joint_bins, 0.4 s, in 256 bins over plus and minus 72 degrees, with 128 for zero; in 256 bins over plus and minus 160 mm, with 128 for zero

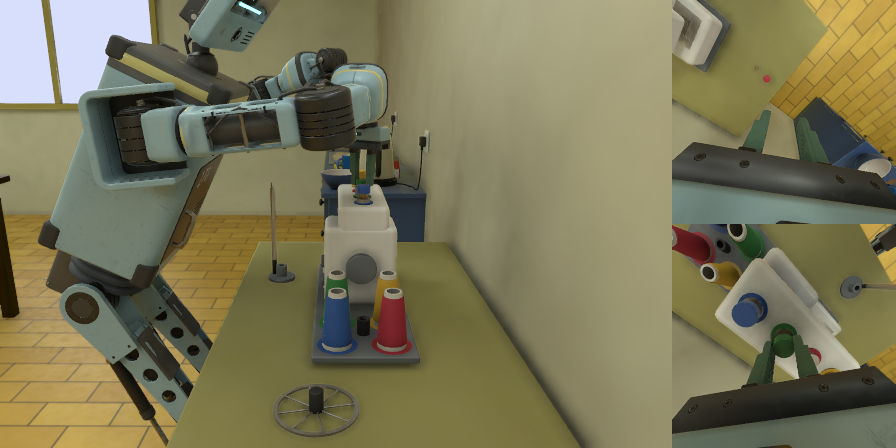R joints 122 18 -83 97 -83 98 -157, 465 -31 284, 0 0 -100, -84 54 0, 26. L joints 134 76 -84 116 -75 110 -111, 393 397 346, -1 1 -100, -44 90 1, 37. Torso joints 415. Base. Camera 395 -1240 517, 1 96 -27, 100 -1 0

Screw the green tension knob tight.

133 128 124 127 132 125 198 1 129 128 129 128 129 129 128 87 125 128 128 128
